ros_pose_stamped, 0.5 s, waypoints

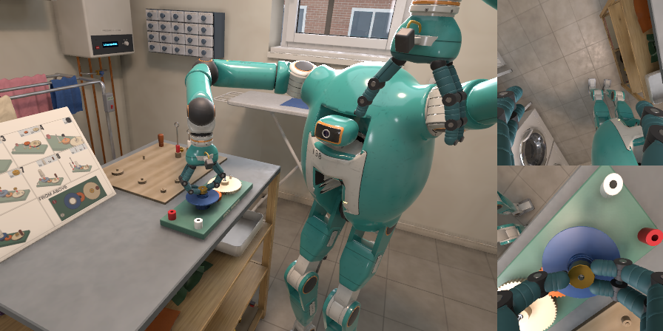R 457 -198 76, 0 1 -100, 96 -28 0, 20, tips 0 -19 129, 12 19 131, -12 17 131. L 395 278 405, 0 0 -100, 0 -100 0, 126, tips 0 75 145, 12 -74 147, -12 -74 147. Base. Camera 899 483 540, -61 -67 -42, -76 65 5
right_pose: {position: {x: 0.4568, y: -0.1982, z: 0.0758}, orientation: {x: -0.799, y: -0.601, z: -0.004, w: 0.006}}
right_gripper: {position: 0.0199}
right_thumb: {thumb_x: 0.0000, thumb_y: -0.0193, thumb_z: 0.1290}
right_index: {index_x: 0.0115, index_y: 0.0188, index_z: 0.1308}
right_middle: {middle_x: -0.0115, middle_y: 0.0166, middle_z: 0.1308}
left_pose: {position: {x: 0.3954, y: 0.2783, z: 0.4047}, orientation: {x: 1.000, y: 0.000, z: 0.001, w: 0.001}}
left_gripper: {position: 0.1261}
left_thumb: {thumb_x: 0.0000, thumb_y: 0.0751, thumb_z: 0.1454}
left_index: {index_x: 0.0115, index_y: -0.0741, index_z: 0.1465}
left_middle: {middle_x: -0.0115, middle_y: -0.0741, middle_z: 0.1465}
base: {forward: 0.0000, left: 0.0000, turn_left: 0.000}

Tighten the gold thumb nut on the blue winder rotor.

right_pose: {position: {x: 0.4566, y: -0.1924, z: 0.0757}, orientation: {x: -0.994, y: -0.106, z: 0.001, w: 0.009}}
right_gripper: {position: 0.0046}
right_thumb: {thumb_x: 0.0000, thumb_y: -0.0148, thumb_z: 0.1267}
right_index: {index_x: 0.0115, index_y: 0.0134, index_z: 0.1283}
right_middle: {middle_x: -0.0115, middle_y: 0.0107, middle_z: 0.1285}
left_pose: {position: {x: 0.3951, y: 0.2791, z: 0.4045}, orientation: {x: 1.000, y: 0.000, z: 0.001, w: 0.002}}
base: {forward: 0.0002, left: 0.0001, turn_left: 0.000}
